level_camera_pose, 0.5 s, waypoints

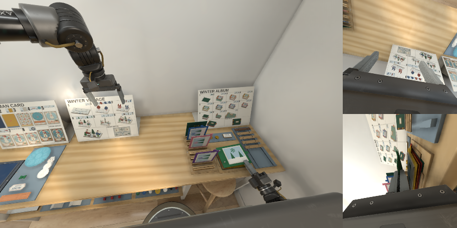R 426 663 254, -29 1 96, 14 99 3, 4. L -282 335 400, 0 100 0, -99 0 -13, 110. Base. Camera 714, 0 72 70, 100 0 0
R606666314471501596514599503004 L430584350500600500401500487110 B500500500

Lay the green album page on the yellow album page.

R607668313471502596516599503014 L429584350500600500401500487110
